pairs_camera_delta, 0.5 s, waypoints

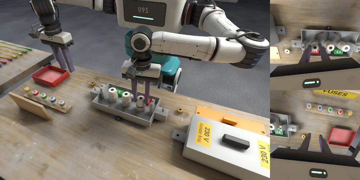R -312 -102 693, 2 73 68, -91 -26 31, 37. L 24 38 618, 2 73 68, -97 -15 19, 35. Base. Camera 521, -2 -73 -68

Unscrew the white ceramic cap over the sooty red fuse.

R: position x=+0 y=+0 z=+0 | L: position x=+0 y=+0 z=+0 rotation rx=-1.0 ry=-34.4 rz=-32.1 grip=-10 | base forward=+0 left=+0 turn_left=+0.0
